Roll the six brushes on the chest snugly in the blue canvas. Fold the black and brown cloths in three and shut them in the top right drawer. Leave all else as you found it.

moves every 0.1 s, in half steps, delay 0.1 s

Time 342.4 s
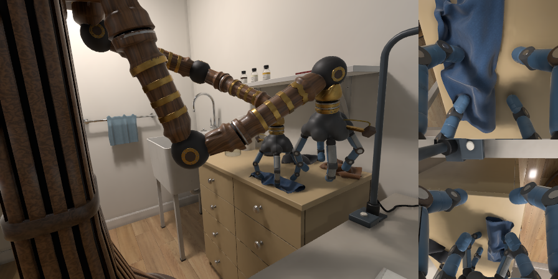C510 R588555408512597522405505530089t500446679i554500679m500554679r446500679e485531394 L565581458500600500528500596100t500560679i560500679m500440679r440500679e490464515

hold
L499498502
L499498502
L501498502
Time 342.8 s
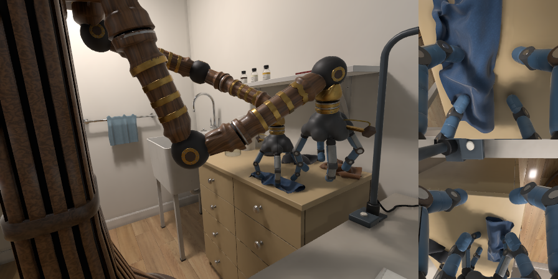C510 R587555408512597522405505530089t500446679i554500679m500554679r446500679e485531394 L566581458500600500528500596100t500560679i560500679m500440679r440500679e490464514

hold
L499498502
L499498502
L501498502
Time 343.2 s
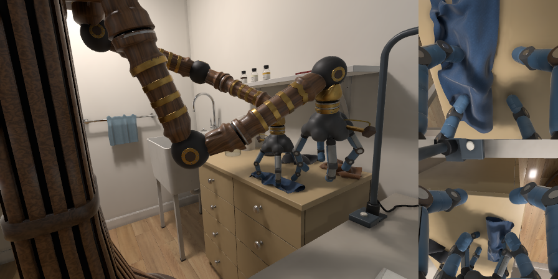C510 R587555408512597522405505530089t500446679i554500679m500554679r446500679e485531394 L567581459500600500528500596100t500560679i560500679m500440679r440500679e490465514

hold
hold
hold
L496488501500498500500t500495500i495500500m500506500r506500500
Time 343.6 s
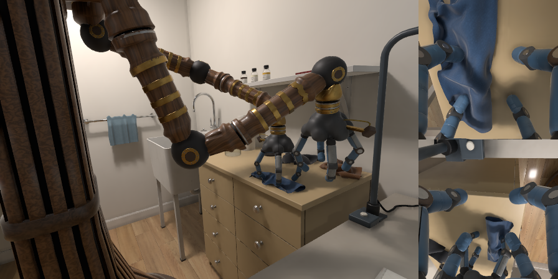C510 R588555408512597522405505530089t500446679i554500679m500554679r446500679e485531394 L567581459500600500528500596100t500560679i560500679m500440679r441500679e491465514

L496476501500496500500t500489500i489500500m500511500r511500500
L494466498500494500500t500488500i488500500m500512500r512500500
L492464498500492500500t500499500i498500500m500502500r502500500e506480508
L492468500500486500500t500496499i493500498m500507498r507500498
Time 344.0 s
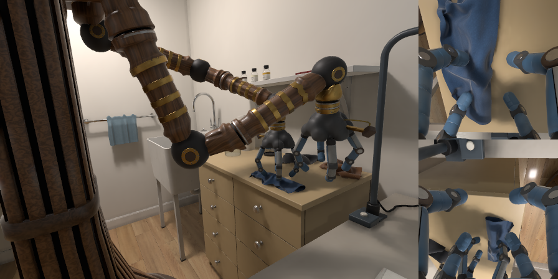C510 R587555408512597522405505530089t500446679i554500679m500554679r446500679e485532394 L566575458500600500523500597079t500549679i550500679m500450679r451500679e491461517

L494472498500480500500t500497500i496500500m500504500r503500500
L492478498499476502500t500496499i496500499m500504499r504500499
L494480498499476502500t500495499i494500499m500507499r507500499
L494484498500476500500t500501500i501500500m499500500r500500501
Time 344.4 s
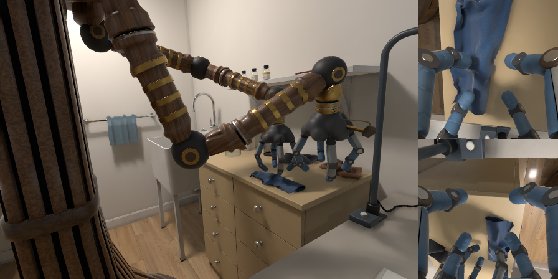C510 R588555408512597522405505530089t500446679i554500679m500554679r446500679e485532394 L566570458500600500504500600069t500545678i544500677m500456678r457500678e491459519

L492486498500474500500t500498500i497500500m500503500r503500500
L492488500500474500500t500501501i502500501m500497501r497500501e502494499
L494490498500476500500t500499500i498500500m500503500r503500499
L494490498500476500500t500501501i502500501m500498501r498500501
